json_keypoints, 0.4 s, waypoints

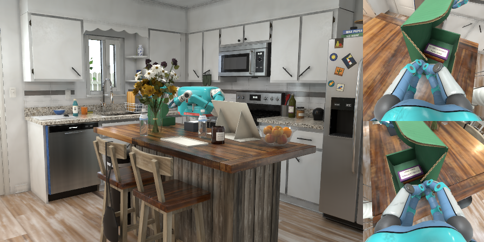R 468 -209 1110, 40 74 -55, 44 -68 -59, 0, tips 0 0 121, 8 0 123, 0 7 124, -7 0 124. L 491 79 1110, 28 -80 -53, -54 -59 60, 0, tips 0 1 121, 6 0 125, 0 -6 124, -6 0 123. Base. Camera 2506 2228 1340, -71 -70 -12, -70 71 0
{"right": {"points": [420.2, -297.4, 1176.2, 463.7, -202.4, 1116.3, 472.5, -216.0, 1104.6], "thumb": [0.0, -0.4, 120.9], "index": [7.6, 0.0, 123.3], "middle": [0.0, 6.6, 124.4], "ring": [-7.3, 0.0, 124.2]}, "left": {"points": [456.8, 174.8, 1173.7, 485.3, 73.2, 1115.7, 496.1, 85.0, 1103.8], "thumb": [0.0, 0.6, 120.7], "index": [5.9, 0.0, 125.5], "middle": [0.0, -5.6, 123.9], "ring": [-6.4, 0.0, 123.4]}, "base": [0.0, 0.0, 0.000]}

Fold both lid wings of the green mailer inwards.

{"right": {"points": [416.6, -271.6, 1175.8, 459.8, -176.5, 1115.9, 468.7, -190.0, 1104.1], "thumb": [0.0, 12.6, 111.9], "index": [-17.4, 0.0, 105.4], "middle": [0.0, -20.4, 104.3], "ring": [19.7, 0.0, 104.2]}, "left": {"points": [448.7, 149.3, 1173.2, 476.9, 47.6, 1115.2, 487.8, 59.4, 1103.2], "thumb": [0.0, -26.5, 95.2], "index": [-37.1, 0.0, 73.6], "middle": [0.0, 36.3, 75.4], "ring": [34.0, 0.0, 76.9]}}
